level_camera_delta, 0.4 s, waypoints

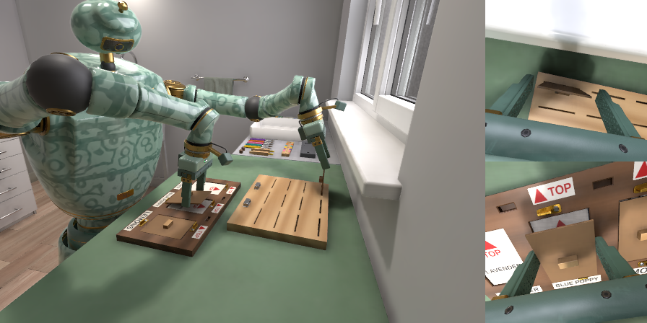R -124 334 655, -13 99 3, -27 0 -96, 75. L 248 256 748, 39 91 -12, -29 0 -96, 86. Base. Camera 377, 1 34 94, 100 -2 0

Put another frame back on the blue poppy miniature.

R503513500500500500497 L500516499500499500500 B500500500
